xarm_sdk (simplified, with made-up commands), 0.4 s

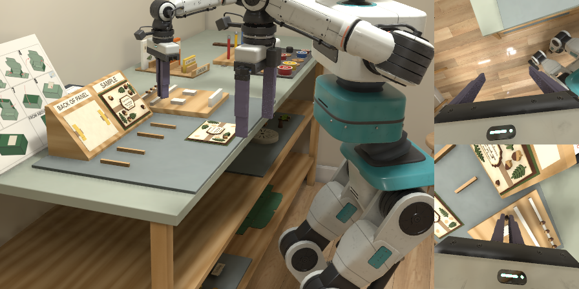R 544 -345 69, 1 -1 -100, 40 -91 1, 12. L 400 345 206, 0 0 -100, -57 -82 0, 126. Base. Camera 671 1548 626, -15 -92 -36, -99 15 2
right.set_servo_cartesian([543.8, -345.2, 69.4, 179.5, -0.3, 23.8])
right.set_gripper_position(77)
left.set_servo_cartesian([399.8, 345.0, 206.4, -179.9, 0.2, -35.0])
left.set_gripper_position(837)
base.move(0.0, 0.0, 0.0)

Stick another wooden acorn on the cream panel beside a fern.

right.set_servo_cartesian([483.0, -266.2, 65.9, 180.2, 0.0, 74.6])
right.set_gripper_position(53)
left.set_servo_cartesian([399.9, 345.1, 206.3, -179.8, 0.2, -35.0])
